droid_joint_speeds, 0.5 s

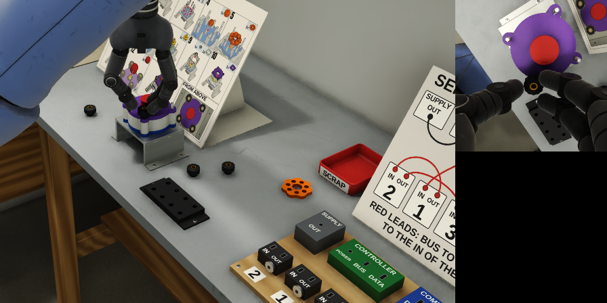R joints 136 22 -124 127 -54 25 -131, 581 -50 135, 0 0 -100, 78 -63 0, 16, tips 0 -20 177, 15 18 178, -15 18 178. Torso joints 546. Camera -159 -977 832, 60 57 -56, 71 -70 5

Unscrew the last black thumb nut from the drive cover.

[-0.08, 0.04, 0.10, -0.02, -0.12, -0.01, 1.76, 0.89, 0.000, 0.002, -0.002, 0.000, 0.000, 0.000, 0.000, 0.000, 0.000, 0.001]
